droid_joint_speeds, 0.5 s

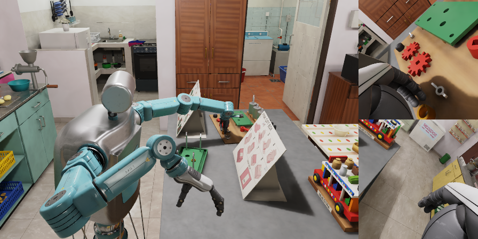R joints 129 70 -90 112 85 -84 43, 493 -330 282, 0 0 -100, 100 0 0, 96, tips 15 -12 123, 21 106 124, 4 106 125. L joints 99 52 -118 32 76 -76 97, 503 696 32, 0 0 -100, 34 -94 0, 34, tips 15 -22 124, 24 -71 125, 6 -72 125. Torso joints 264. Base. Camera 582 -984 854, -20 89 -41, 98 22 -1

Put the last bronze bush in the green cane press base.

[0.00, 0.00, 0.00, 0.00, 0.00, 0.00, 0.00, 0.00, 0.000, 0.000, 0.000, 0.000, 0.000, 0.000, 0.000, 0.000, 0.000, -0.01, 0.00, 0.00, 0.00, 0.00, 0.01, 0.00, 0.70, 0.000, -0.010, -0.001, 0.000, 0.005, 0.000, 0.000, 0.005, 0.000, 0.000, 0.000, 0.000, 0.000]
